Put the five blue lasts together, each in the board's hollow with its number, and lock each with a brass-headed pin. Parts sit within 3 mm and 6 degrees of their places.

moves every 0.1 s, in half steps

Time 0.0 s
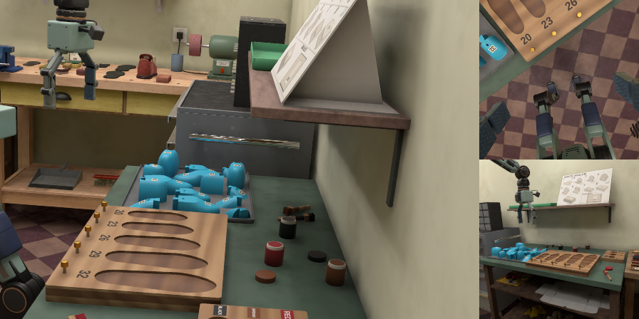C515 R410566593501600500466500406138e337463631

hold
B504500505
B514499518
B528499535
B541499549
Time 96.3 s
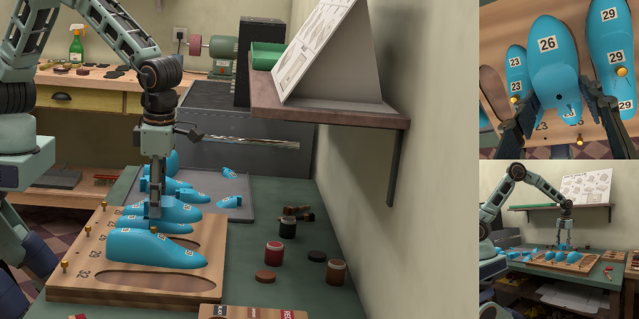C515 R465609563501599513501513401058e398498594

R500500500
hold
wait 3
R502498501
hold
hold
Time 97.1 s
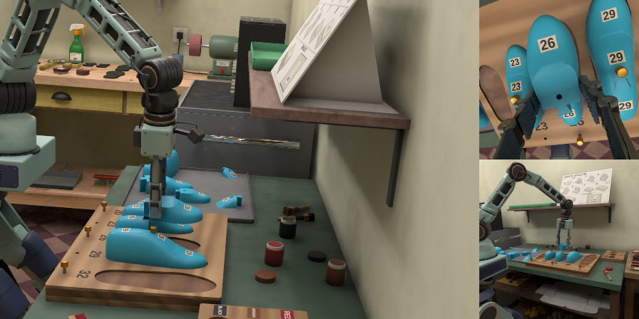C515 R465609563501599514501514401058e399498594

hold
R499508502
R499514502
R500514500
R498508499
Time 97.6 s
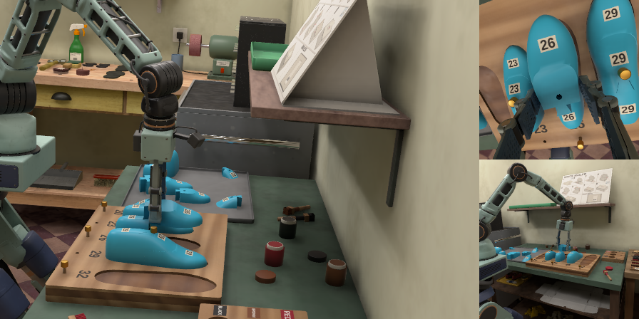C515 R465612563501599514501514401058e399499593

R499502497
R500500496
R501502498496502500500
R499504502492502498500
R500504504487500500500
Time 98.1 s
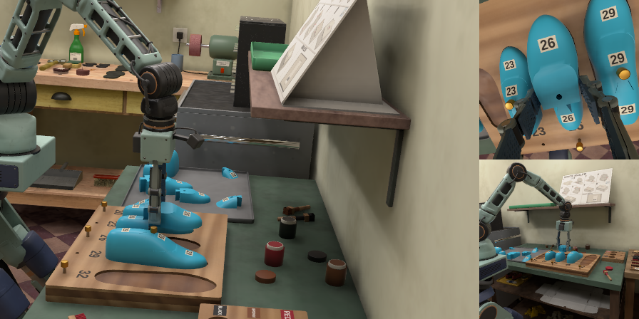C515 R465613563502600509500509400058e399498594

R500504504484500501500
R500504504485500499500
R500502504489500499500
hold
R500500500
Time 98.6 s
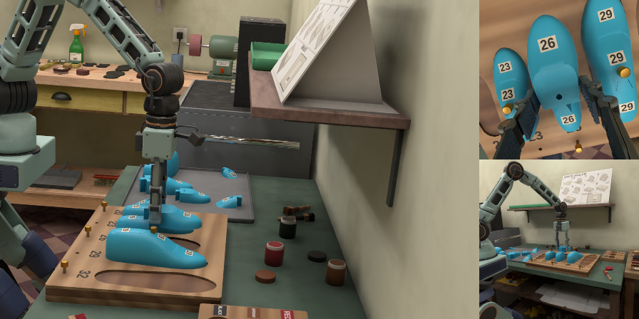C515 R465614564501600500500500400058e400496599

hold
hold
R500514500499498497500
R500528500
R497534501
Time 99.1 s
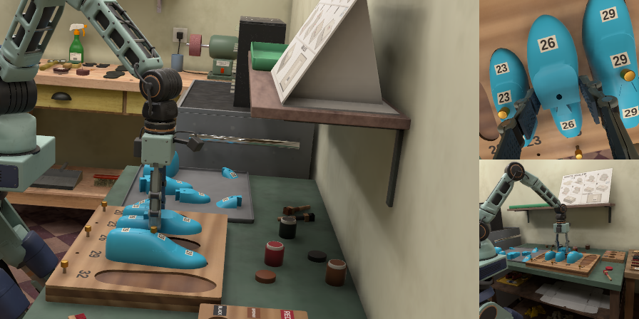C515 R465618564502600500501500400058e400497599

R497532501
R498532499
R498530499500502500500
R500524500
R499514502
